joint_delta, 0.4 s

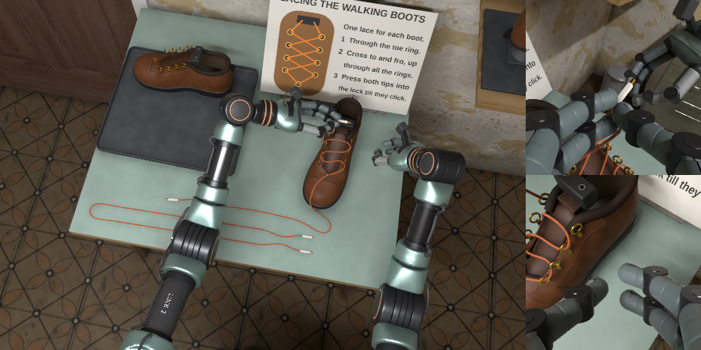R joints 71 -4 55 23 -98 56, 751 -101 925, 39 43 -81, 73 -68 -1, 8, tips 0 -13 146, 12 12 147, -12 12 146. L joints 68 1 49 66 -81 47, 753 38 989, 33 -90 -29, -88 -40 25, 0, tips 0 7 146, 12 -5 147, -12 -3 147. Torso joints 489. Base. Camera 142 16 2144, 35 11 -93, 32 -95 1

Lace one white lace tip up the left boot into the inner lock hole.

R503495504463490477501t500499500i500500500m500500500 L343489675642696491501t500493497i500507497m500505498 B500500500
